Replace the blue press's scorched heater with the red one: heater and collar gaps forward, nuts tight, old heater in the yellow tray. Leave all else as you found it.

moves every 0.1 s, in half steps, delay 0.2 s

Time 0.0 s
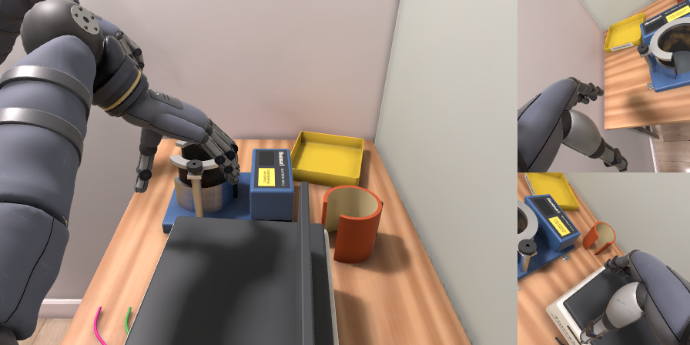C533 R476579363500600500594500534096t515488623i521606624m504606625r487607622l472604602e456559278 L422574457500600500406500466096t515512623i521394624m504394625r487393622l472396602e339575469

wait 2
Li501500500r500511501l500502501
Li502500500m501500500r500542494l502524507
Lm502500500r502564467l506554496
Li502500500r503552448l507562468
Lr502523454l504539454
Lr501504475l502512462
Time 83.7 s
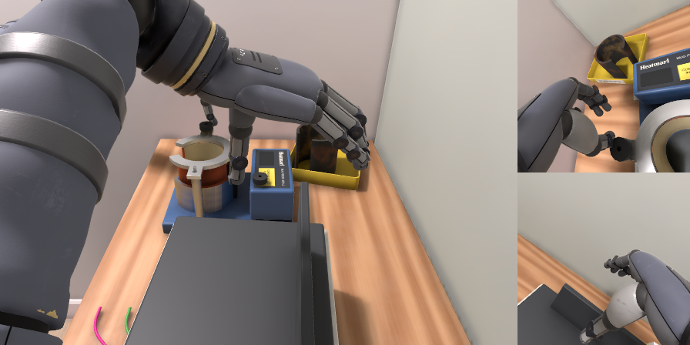C533 R510556335521597514597477510096t515488623i521606624m504606625r487607622l472604602e466551253 L483596447500600500410500456030t512475623i524430625m506430625r490460562l478460556e390556475

L506502461r500500501
R500500500 L479502457t504506501
L454500468t501505501
L444498496t497501500l500500501
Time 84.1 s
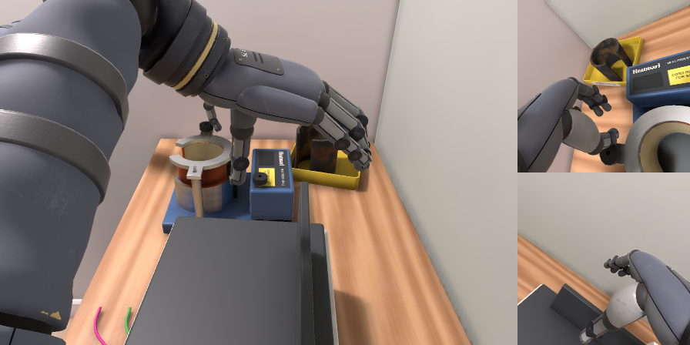C533 R510556335521597515597478510096t515488623i521606624m504606625r487607622l472604602e466551253 L483597440500600500410500456031t520476624i524430625m506430625r490460565l479461558e393556475

L453498513t496499500r500500501
L475500511
L495500503t498494500i500504500m501505500r500500501l500500501
L503500500500502500500
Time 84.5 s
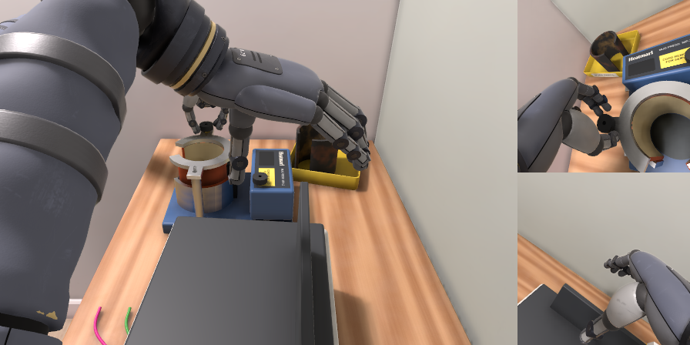C533 R510556335521597515597477510096t515488623i521606624m504606625r487607622l472604602e466551253 L474596440501600500410500456033t517477625i524430625m506430625r490460565l479461559e386556476

L503500500500508500500t499495500i500504500m500505500
L502500501500522500500t500500499i500504500m500505500
L500500503500542500500t500495499i499500500m500501500
L499500502500568500500t501485496i499504499m500505498r500500498l501500498
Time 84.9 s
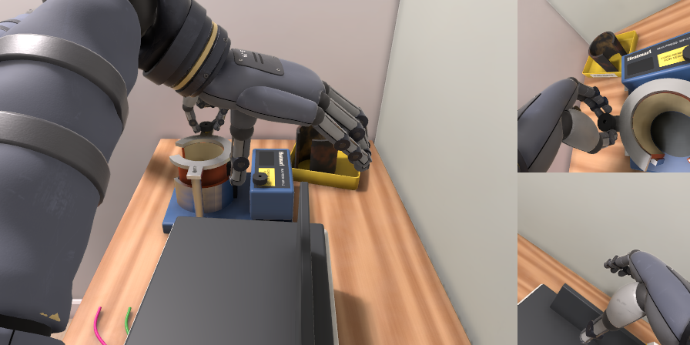C533 R510556335521597515597478510096t515488623i521606624m504606625r487607622l472604602e466551253 L474596440500600500408500460025t515474625i524434625m506435625r490460566l478461560e384556476

L498500499500586500500t501476493i499508497m499508496r500500497
L500500500500590500500t501474491i499511496m499511495l501500497
L502500501500592500500i498512496m499512495r500500497l501500497
L502498501501594498500r500500497
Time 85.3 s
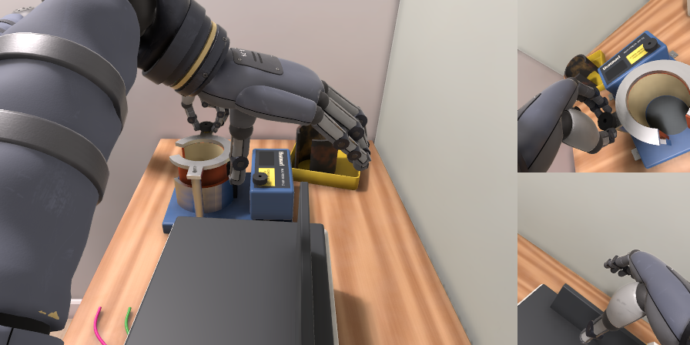C533 R510556335521597515597477510096t515488623i521606624m504606625r487607622l472604602e466551253 L473597440500600500401500510021t516471624i524435625m506436625r490460564l479461558e377556475

L503498500500594497500r500500497l500500498
L503498500500596500500r500500497l500500498
L503498500500590500500
L503498500500570500500t500476492r500499497l500499498
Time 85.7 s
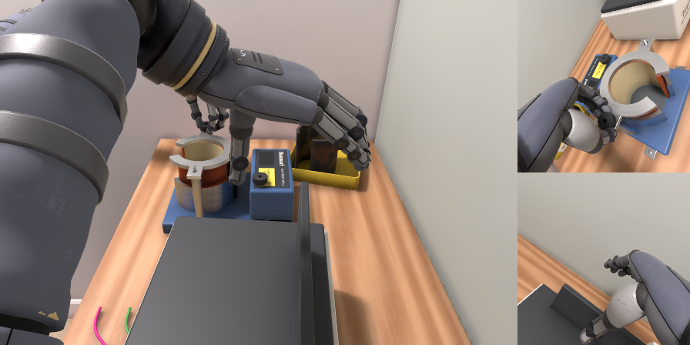C533 R510556335521597515597477510096t515488623i521606624m504606625r487607622l472604602e466551253 L474597441500600500429500570020t516471624i523435625m505437625r490460561l479461555e380556476

L501498498500544500500
L501498498500522500500
Lt498476492m501510496r499499499l500499498
hold
